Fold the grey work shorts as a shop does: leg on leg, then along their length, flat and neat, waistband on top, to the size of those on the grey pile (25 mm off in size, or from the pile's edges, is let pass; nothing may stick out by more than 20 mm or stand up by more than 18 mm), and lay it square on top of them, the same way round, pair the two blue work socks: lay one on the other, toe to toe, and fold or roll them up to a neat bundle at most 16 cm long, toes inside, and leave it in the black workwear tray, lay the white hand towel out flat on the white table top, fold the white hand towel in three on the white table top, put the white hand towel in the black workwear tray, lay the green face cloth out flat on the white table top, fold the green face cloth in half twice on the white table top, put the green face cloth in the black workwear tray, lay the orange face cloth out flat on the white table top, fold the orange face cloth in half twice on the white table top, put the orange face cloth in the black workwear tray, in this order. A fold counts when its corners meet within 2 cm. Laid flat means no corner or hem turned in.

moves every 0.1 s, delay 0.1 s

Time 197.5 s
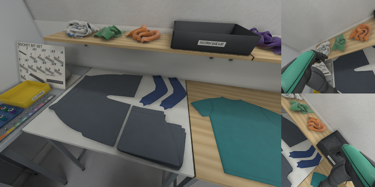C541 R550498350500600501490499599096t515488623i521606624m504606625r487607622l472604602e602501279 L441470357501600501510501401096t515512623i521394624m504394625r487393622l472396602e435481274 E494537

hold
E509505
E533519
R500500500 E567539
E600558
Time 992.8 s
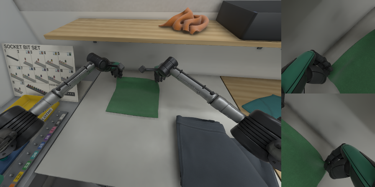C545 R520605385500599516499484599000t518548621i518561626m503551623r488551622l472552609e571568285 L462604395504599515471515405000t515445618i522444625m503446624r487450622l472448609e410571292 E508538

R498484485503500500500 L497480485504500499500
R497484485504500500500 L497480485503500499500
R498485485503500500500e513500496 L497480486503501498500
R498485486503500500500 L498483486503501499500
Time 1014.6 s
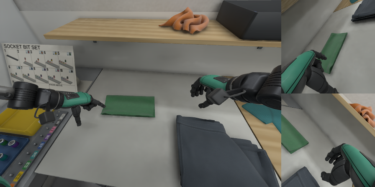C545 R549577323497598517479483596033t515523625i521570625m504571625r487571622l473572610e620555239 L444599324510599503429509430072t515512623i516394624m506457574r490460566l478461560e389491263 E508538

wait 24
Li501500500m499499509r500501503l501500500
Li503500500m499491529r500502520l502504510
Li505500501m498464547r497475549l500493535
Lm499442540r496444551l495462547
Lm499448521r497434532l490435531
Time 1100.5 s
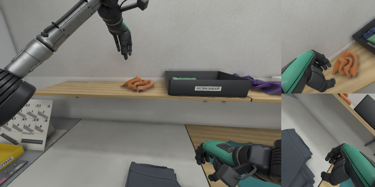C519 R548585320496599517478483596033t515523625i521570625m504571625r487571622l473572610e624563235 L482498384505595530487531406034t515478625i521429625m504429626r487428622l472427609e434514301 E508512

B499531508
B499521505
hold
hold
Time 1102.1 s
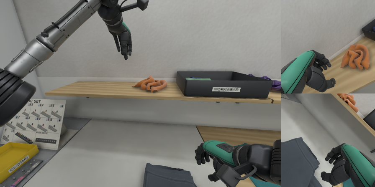C518 R548585321496598517478482596033t515523625i521570625m504571625r487571622l473572610e620563237 L482497384504595531487531406034t515478625i521429625m504429626r487428622l472427609e429514301 E508512

B524540497
B529546496
B530548495
B529546495
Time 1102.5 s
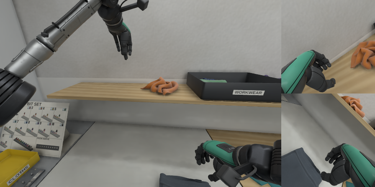C519 R548585320496598517478483596033t515523625i521570625m504571625r487571622l473572610e623563234 L482498384505595530488531406034t515478625i521429625m504429626r487428622l472427609e433514299 E508512

B525540496
B518530497
B510518498
hold
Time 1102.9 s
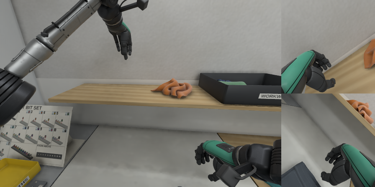C519 R548586320497599516478483596033t515523625i521570625m504571625r487571622l473572610e622563235 L482499384505595530488530406034t515478625i521429625m504429626r487428622l472427609e432514299 E508512

hold
hold
hold
hold
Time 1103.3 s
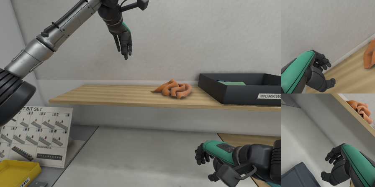C519 R548586321496598517478482596033t515523625i521570625m504571625r487571622l473572610e620563237 L482498384504595531487531406034t515478625i521429625m504429626r487428622l472427609e429514302 E508512

hold
hold
hold
hold
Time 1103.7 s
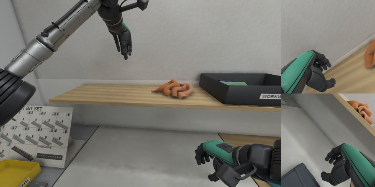C519 R548586320496598517478483596033t515523625i521570625m504571625r487571622l473572610e620563236 L482498384505595530487531406034t515478625i521429625m504429626r487428622l472427609e430514301 E508512

hold
L504506502500506503500
L509512504501511507500
L512514504501513508500
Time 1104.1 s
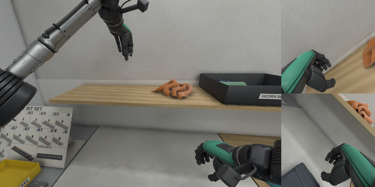C519 R548585320496598517478483596033t515523625i521570625m504571625r487571622l473572610e620563236 L484500385503595530481530407034t515478625i521429625m504429626r487428622l472427609e430515301 E508512

L513513504501514508500
L512513504501514508500
L512514504501513508500
L511514504500513508500
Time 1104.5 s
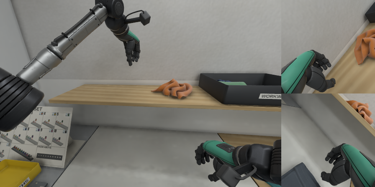C519 R548586320496598517478483596033t515523625i521570625m504571625r487571622l473572610e620563236 L489506387497595532459528413034t515478625i521429625m504429626r487428622l472427609e432518303 E508512

L512513504500514508500
L512513504501514508500
L512514504501513508500
L513515505501512506500
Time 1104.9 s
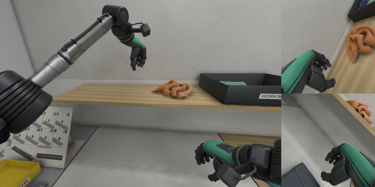C519 R548586320496598517478483596033t515523625i521570625m504571625r487571622l473572610e620563236 L494512389492594534439522424034t515478625i521429625m504429626r487428622l472427609e435519304 E508512

L514515505502512505500
L514516505503512505500
L514516505503512505500
L514516506502512504500
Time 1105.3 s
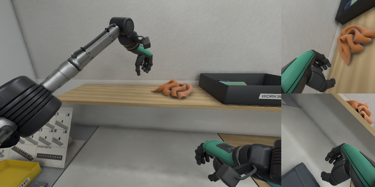C519 R548586320496598517478483596033t515523625i521570625m504571625r487571622l473572610e620563236 L500519391491592538424518438034t515478625i521429625m504429626r487428622l472427609e439522305 E508512

L515516506502512504500
L515515505502512505500
L514515505502512505500
L514516505502512504500
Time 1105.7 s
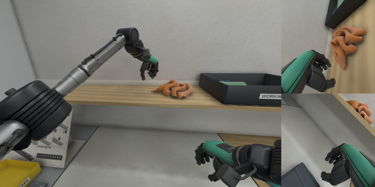C519 R548586320496598517478483596033t515523625i521570625m504571625r487571622l473572610e620563236 L506526394491590542413514453034t515478625i521429625m504429626r487428622l472427609e444525305 E508512

L513515505502511504500
L508509503502507503500
L502502501501503501500
L500499500
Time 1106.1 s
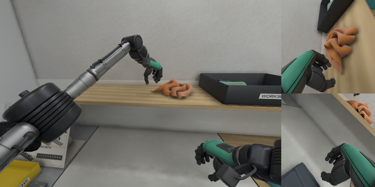C519 R548586320496598517478483596033t515523625i521570625m504571625r487571622l473572610e620563236 L511531396492589546407510465034t515478625i521429625m504429626r487428622l472427609e449526305 E508512

hold
hold
L501504502500497499500
L501509504501494499500t500499500i500501500m500501500r500501500l500501500
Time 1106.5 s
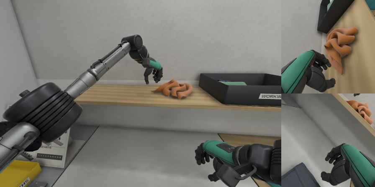C519 R548585320496598517478483596033t515523625i521570625m504571625r487571622l473572610e620563236 L511531396493589546407511465034t515478625i521429625m504429626r487428622l472427609e450526305 E508512

L501511505501494499500
L502510505501494498500t500498500
L503509505501494498500t500499500
L502510504500494499500
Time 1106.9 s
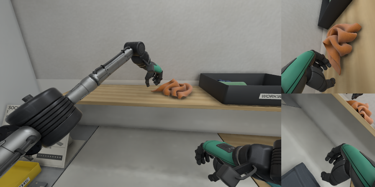C519 R548586320496598517478483596033t515523625i521570625m504571625r487571622l473572610e620563236 L512535398491588546411513457031t515476625i521430625m504430626r487429622l472427609e449529306 E508512

L501509502500496499500
L501508501e495502501
L500507500
L499507500
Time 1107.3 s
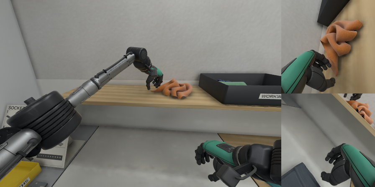C519 R548586320496598517478483596033t515523625i521570625m504571625r487571622l473572610e620563236 L512539399489588546413514452031t515476625i521430625m504430626r487429622l472427609e448531307 E508512

hold
hold
hold
L500500500
L499501500
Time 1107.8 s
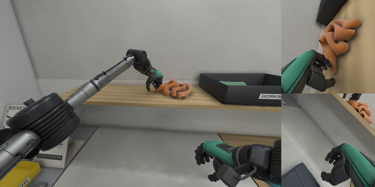C519 R548586320496598517478483596033t515523625i521570625m504571625r487571622l473572610e620563236 L512541400489588546413514453031t515476625i521430625m504430626r487429622l472427609e447532307 E508512

L499502501
L500502501
L500502501
L500502501
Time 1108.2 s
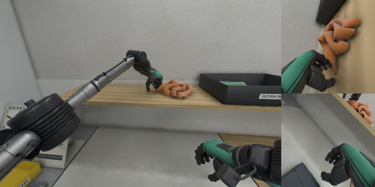C519 R548586320496598517478483596033t515523625i521570625m504571625r487571622l473572610e620563236 L512542400490588546413514453031t515476625i521430625m504430626r487429622l472427609e447532307 E508512

L500502501
L500503501
hold
hold
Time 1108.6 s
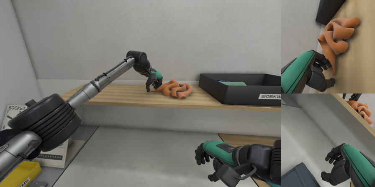C519 R548586321496598517478483596033t515523625i521570625m504571625r487571622l473572610e620563237 L512542400489588546413514453031t514476624i521430625m504430626r487429622l472427609e447532307 E508512

hold
L499503501t502500500
hold
hold
Lt502501500
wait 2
Lt501499500i500501500m500501500r500505500l500505500
L500503502t501494499i500504499m500502499r500506500l500506500
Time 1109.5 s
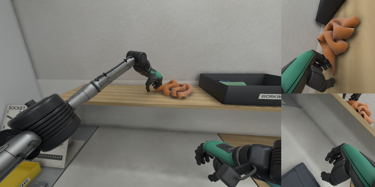C519 R548586321496598517478483596033t515523625i521570625m504571625r487571622l473572610e620563237 L512542400489588546413514453031t514476624i521430625m504430626r487429622l472428609e447532307 E508512

L501503502t502490498i500506499m500503499
L501502502t502487497i500507498m500504499r500503500
L501501502t502492498i500504499l501502500
L501501502t501493498i500505499m500503499r500502500
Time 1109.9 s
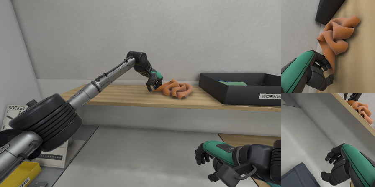C519 R548586320496598517478483596033t515523625i521570625m504571625r487571622l473572610e620563236 L512543401489588546413514453016t515465622i521435624m504433624r487436622l472433609e448532307 E508512

Lm500502500r500502500l500502500
L500501501t500496500i500503500m500502500l500502500
L500502502i500503500m500502500r500502500l500502500
L501502502t500498500i500503500m500502500r500502500l500502500
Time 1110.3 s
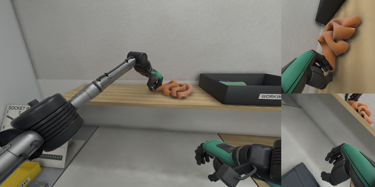C519 R548586321496598517478483596033t515523625i521570625m504571625r487571622l473572610e620563236 L513543401490588546413514453008t516460621i521439624m504436624r487438622l472436609e449532307 E508512

Lt500497500i500503500m500503500r500503500l500502500
Li500503500m500503500r500503500l500503500
L500502502t500497500i500503500
L500503502t500497499i500504499m500503500r500503500l500503500
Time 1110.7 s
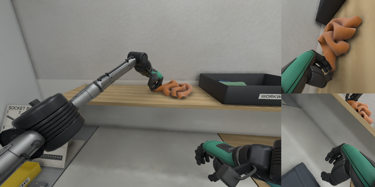C519 R548586321496598517478483596033t515523625i521570625m504571625r487571622l473572610e620563237 L513543402490588546413515453003t516458621i521441624m504439624r487441622l472439609e449532307 E508512

L500503501t500496499i500504499l500503500
Li500504499r500502500
Lt500495498m500502499r500502500
Li500505499l500501500
hold
hold
L499504501
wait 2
L499496500
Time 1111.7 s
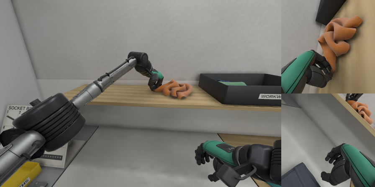C519 R548586321496598517478483596033t515523625i521570625m504571625r487571622l473572610e620563237 L513543402490588546413515453000t516458621i521443624m504443623r487445622l472443609e450532307 E508512

L497492499l500501500
L497489498t500497500i500504499m500500501r500501500
L497487496t500501501i500501500m500499501
L498486496t500502501
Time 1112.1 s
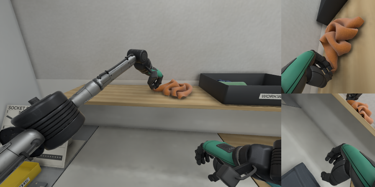C519 R548586320496598517478483596033t515523625i521570625m504571625r487571622l473572610e620563236 L513540401490588546413514453000t516458621i521443624m504443623r487445622l472443609e450530306 E508512

L498486496t500501501i500502500m500500501r500501500l500501500
L499487497
L498487497m500501500
L499492498t500498500i500503500m500502500r500502500l500501500
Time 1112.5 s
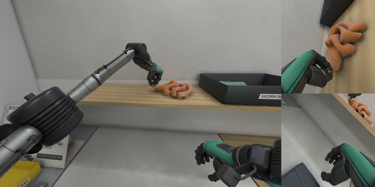C519 R548586320496598517478483596033t515523625i521570625m504571625r487571622l473572610e620563236 L512534400490588546413514453002t515460623i521443625m504442625r487446622l472444609e450528306 E508512

Li500503499l500502500
hold
Lt500497499i499503499m500502500r500502500l501502500
hold
hold
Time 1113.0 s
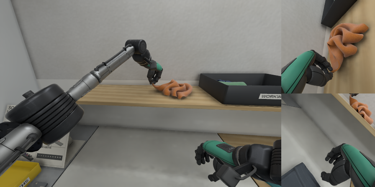C519 R548586320496598517478483596033t515523625i521570625m504571625r487571622l473572610e620563236 L512533399490588546413514453000t515459623i521444625m504445625r487449622l473447609e450527306 E508512

Lt501497499i500504499
Lt501493498i500506498m500501499
Lt502489496i500507497m500502498
Lm500502499
hold
hold
Li499508498
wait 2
Lt502490497l500501500
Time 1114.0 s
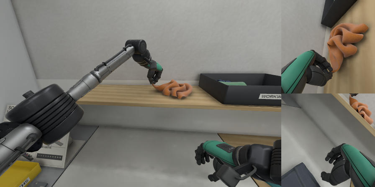C519 R548586320496598517478483596033t515523625i521570625m504571625r487571622l473572610e620563236 L512533399490588546413514453000t514458623i521444625m504448624r487449622l473447609e450527306 E508512

L499497498r500501500
L497490495499498499500m500501500
L496484492498497498500i500509497l500501500
L495482491498496498500r500501500
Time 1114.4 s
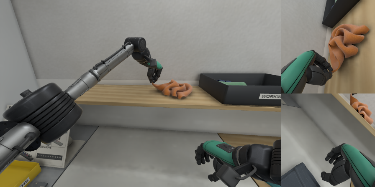C519 R548586320496598517478483596033t515523625i521570625m504571625r487571622l473572610e620563236 L511530398490589545414515451000t514457623i521444626m504448624r487450622l473448609e450526305 E508512

L495483491498496498500t502490496m500502499
L496483491498497498500l500501500
L496483491498497497500
L495483491498496497500
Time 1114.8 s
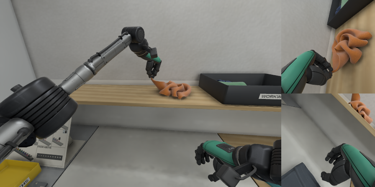C519 R548586320496598517478483596033t515523625i521570625m504571625r487571622l473572610e620563236 L509523394490590542417516446000t514456623i522444626m504448624r487451622l473449609e448523305 E508512

L494484490498496498500
L494484489499496497500
L494485488499496497500
L493486489498496497500
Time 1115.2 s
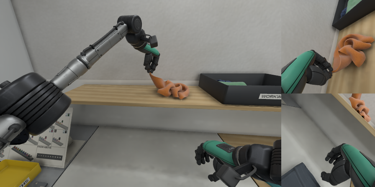C519 R548586320496598517478483596033t515523625i521570625m504571625r487571622l473572610e620563236 L507516389492592539422519441000t514456623i522444626m504448624r487451622l473450609e445521304 E508512

L494486488498497496500
L494486488498497496500e488494497
L493486488498496496500
L493485488498496496500
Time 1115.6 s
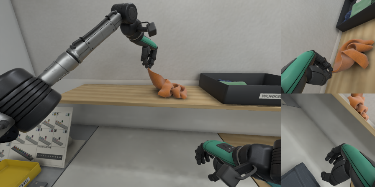C519 R548585320496598517478483596033t515523625i521570625m504571625r487571622l473572610e620563236 L504509384495593537426521436000t514456623i522444626m504448624r487451622l473450609e440518304 E508512

L494485488498496496500
L494486488498496497500
L495488490499497497500
L497494495
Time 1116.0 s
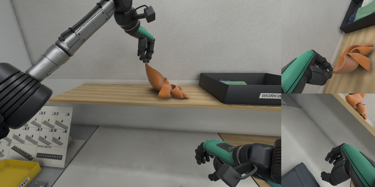C519 R548585320496598517478483596033t515523625i521570625m504571625r487571622l473572610e620563236 L502503379498594534431524432000t514456623i522444626m504448624r487451622l473450609e437516303 E508512

hold
L500500500
hold
hold
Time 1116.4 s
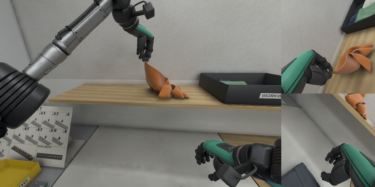C519 R548585320496598517478483596033t515523625i521570625m504571625r487571622l473572610e620563236 L501503378499594534432524431000t514456623i522444626m504448624r487451622l473450609e436516302 E508512

hold
hold
hold
hold
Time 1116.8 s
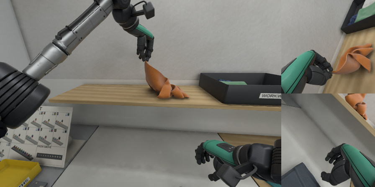C519 R548585320496598517478483596033t515523625i521570625m504571625r487571622l473572610e620563236 L501503378499594534432524431000t514456623i522444626m504448624r487451622l473450609e436516302 E508512

hold
hold
hold
L496494493500498498500
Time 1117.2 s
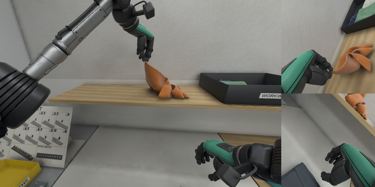C519 R548585320496598517478483596033t515523625i521570625m504571625r487571622l473572610e620563236 L501503378499594534432524431000t514456623i522444626m504448624r487451622l473450609e436516302 E508512

L492488487500497496500
L490485485501496495500
L490486484501496495500
L491486484500497495500
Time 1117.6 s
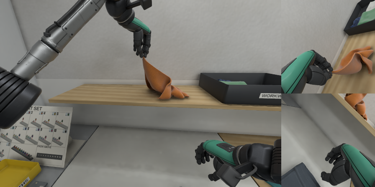C519 R548585320496598517478483596033t515523625i521570625m504571625r487571622l473572610e620563236 L498498373503594535436529428000t514456623i522444626m504448624r487451622l473450609e432516302 E508512

L491486485500497495500
L491486485500496495500
L491486485500496495500
L491486484500497495500
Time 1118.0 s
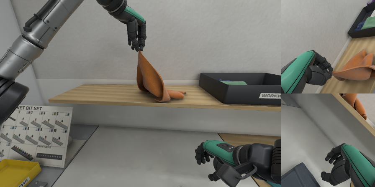C519 R548585320496598517478483596033t515523625i521570625m504571625r487571622l473572610e620563236 L494492366509593536443534425000t514456623i522444626m504448624r487451622l473450609e426516301 E508512

L491487484500497495500
L491492484501497496500
L490498483501497496500
L490501483501497496500
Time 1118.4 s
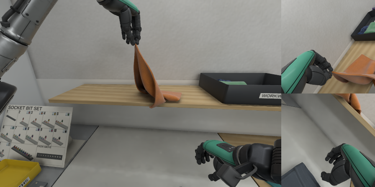C519 R548585320496598517478483596033t515523625i521570625m504571625r487571622l473572610e620563236 L491488359513592537449539423000t514456623i522444626m504448624r487451622l473450609e421516299 E508512

L491501482501498497500t502489496i499510497
L491501482500498497500t502491497i499509497e485502495
L491501482500497497500
L491501482501497497500t503489496i499510496r500501500
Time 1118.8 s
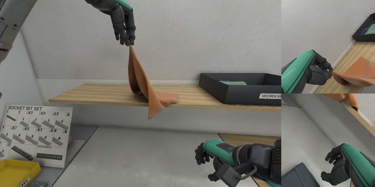C519 R548585320496598517478483596033t515523625i521570625m504571625r487571622l473572610e620563236 L487488352517590539454543422000t514455623i522445626m504448624r487451622l473450609e414519298 E508512

L490501483501498496500t502491497
L490500483501498496500t503488495i499511496m501503499
L491502483500498497500t502491497i498509497m501502500
L493506485500498498500
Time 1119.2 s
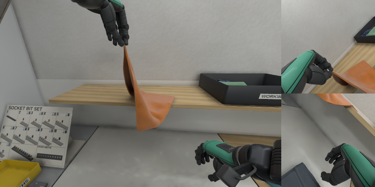C519 R548586320496598517478483596033t515523625i521570625m504571625r487571622l473572610e620563236 L483489344520588542460547421000t514455623i522445626m504448624r487452622l473450609e408521295 E508512

L494511487l500501500
L494514488501499500500t503490496i499510496m500503498r500501500
L494514489501499500500
L494514489501499500500m500503499
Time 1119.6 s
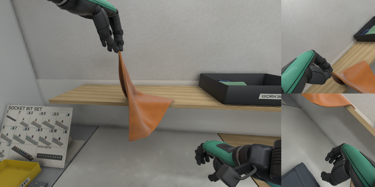C519 R548586320496598517478483596033t515523625i521570625m504571625r487571622l473572610e620563236 L480494339521588544462548421000t514455623i521445626m504448624r487452622l473450609e402525293 E508512

L495514489
L495514489500499499500
L495514490500499499500
L496516493
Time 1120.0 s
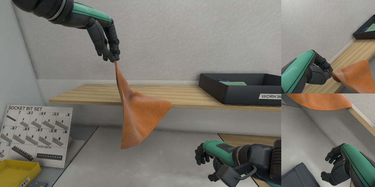C519 R548586320496598517478483596033t515523625i521570625m504571625r487571622l473572610e620563236 L478500334521587545464550421000t514455623i521445626m504448625r487453622l473451609e397529291 E508512

L498517496
L500518498499500501500e492506494
L500518499498500501500e494505495
L500518499e493506494
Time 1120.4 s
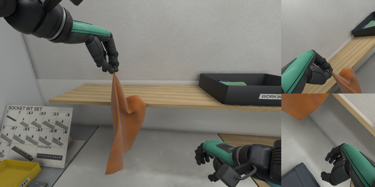C519 R548586320496598517478483596033t515523625i521570625m504571625r487571622l473572610e620563236 L477508333520587545464549421000t514455623i521445626m504448625r487453622l473451609e393533288 E508512

L500518498499500500500
L500517498499500501500
L500517498
L500510499499500500500
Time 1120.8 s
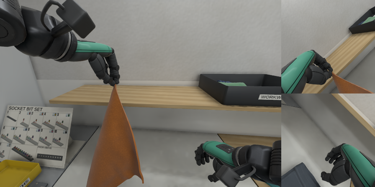C519 R548586321496598517478483596033t515523625i521570625m504571625r487571622l473572610e620563236 L477517332519588543463547420000t514455623i521445626m504448625r487453622l473451609e390536286 E508512

hold
hold
hold
E500503
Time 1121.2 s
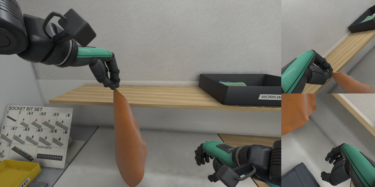C519 R548586321496598517478483596033t515523625i521570625m504571625r487571622l473572610e620563236 L477518332519588542463547419000t514455623i521445626m504448625r487453622l473451609e389537285 E508512

E498519
E494543
E492561
E492559
